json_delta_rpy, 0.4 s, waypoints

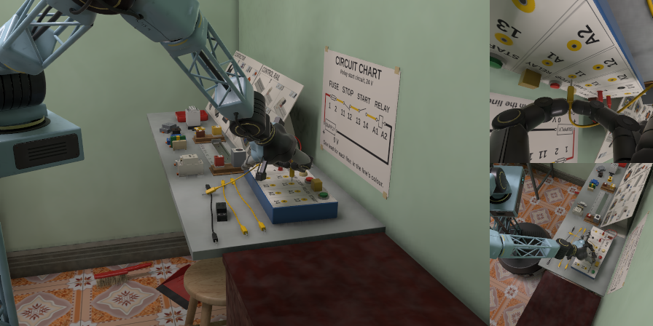R 658 -300 99, 71 22 -67, -32 95 -3, 3, tips 0 -16 158, 30 126 155, 0 11 160, -30 125 157. Camera -226 -1225 565, 58 74 -34, 79 -62 0

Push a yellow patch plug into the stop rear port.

{"arm": {"position": {"x": 0.3, "y": 1.0, "z": -7.5}, "grip": 0.00, "thumb": {"thumb_x": 0.0, "thumb_y": 7.0, "thumb_z": -4.1}, "middle": {"middle_x": 0.0, "middle_y": -10.9, "middle_z": -6.1}, "ring": {"ring_x": 0.0, "ring_y": 2.0, "ring_z": -2.1}}}
